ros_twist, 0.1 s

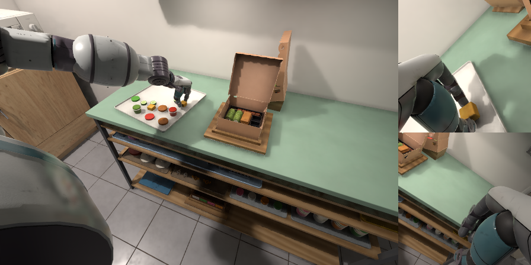R 522 -250 292, 1 0 -100, 93 38 1, 22, tips 21 36 153, 30 80 154, 6 79 154. L 698 634 36, 8 14 -99, -98 -18 -10, 12, tips 21 -33 153, 24 -77 155, 9 -54 81. Base. Head 44 44. Camera 217 57 539, 52 50 -69, 69 -72 0

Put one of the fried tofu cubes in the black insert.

right_twist: {linear: {x: 0.000, y: 0.000, z: 0.000}, angular: {x: 0.00, y: 0.00, z: 0.00}}
right_gripper: {position: 0.022}
right_thumb: {thumb_x: 0.000, thumb_y: 0.000, thumb_z: 0.000}
right_index: {index_x: 0.000, index_y: 0.000, index_z: 0.000}
right_middle: {middle_x: 0.000, middle_y: 0.000, middle_z: 0.000}
left_twist: {linear: {x: 0.033, y: -0.114, z: 0.186}, angular: {x: -0.01, y: 0.01, z: 0.05}}
left_gripper: {position: 0.001}
left_thumb: {thumb_x: 0.000, thumb_y: 0.000, thumb_z: 0.000}
left_index: {index_x: 0.000, index_y: 0.000, index_z: 0.000}
left_middle: {middle_x: 0.001, middle_y: -0.016, middle_z: -0.010}
cmd_vel: {linear: {x: 0.000, y: 0.000}, angular: {z: 0.00}}
head: {pan: 0.00, tilt: 0.00}
